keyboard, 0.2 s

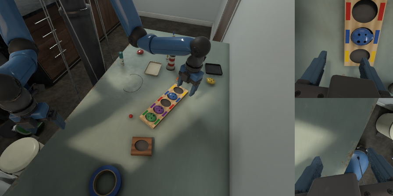R -380 494 249, 0 100 0, -99 0 -17, 94. L 193 508 468, -1 100 0, -62 -1 79, 69. Base. Camera 598, 0 78 62, 100 0 0

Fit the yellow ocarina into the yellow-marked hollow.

L> d38 w27 e2
